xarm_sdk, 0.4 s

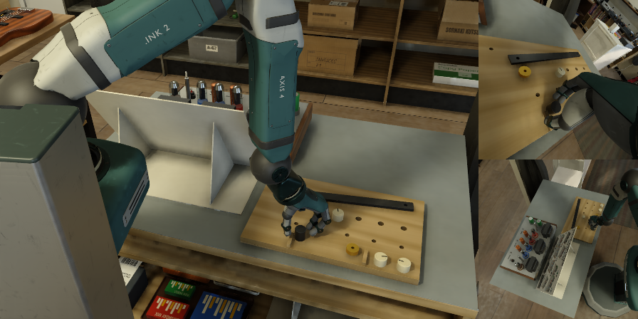R 306 -351 44, 1 17 -99, 41 -90 -15, 40, tips 15 19 124, 24 74 125, 6 74 125. Base. Camera -436 -345 767, 80 13 -59, 14 -99 -3
arm.set_servo_cartesian([305.9, -351.5, 43.6, -171.4, -4.7, 23.6])
arm.set_gripper_position(355)
arm.move_thumb(14.9, 18.9, 124.4)
arm.move_index(23.8, 73.8, 125.3)
arm.move_middle(6.3, 74.3, 125.3)
base.move(0.0, 0.0, 0.0)

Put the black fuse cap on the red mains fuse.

arm.set_servo_cartesian([305.4, -351.0, 42.0, -171.7, -4.8, 23.6])
arm.set_gripper_position(282)
arm.move_thumb(14.9, 24.9, 124.4)
arm.move_index(23.8, 67.8, 125.3)
arm.move_middle(6.3, 68.3, 125.3)
